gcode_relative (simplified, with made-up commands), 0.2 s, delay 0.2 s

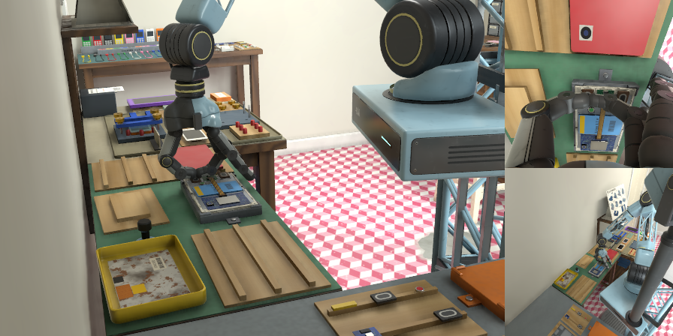R 504 -116 28, 0 0 -100, -97 -25 0, 0, tips 0 -10 156, 30 110 168, 0 7 158, -30 109 169. Base. Camera 428 1025 442, -4 -94 -33, -100 5 -4

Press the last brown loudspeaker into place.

G91 G1 X-24.3 Y-5.7 Z0.0 A0.0 B0.0 C0.0 S4.1
M100 (index) 0.0 1.7 -1.5
M100 (ring) 0.0 -1.2 0.3
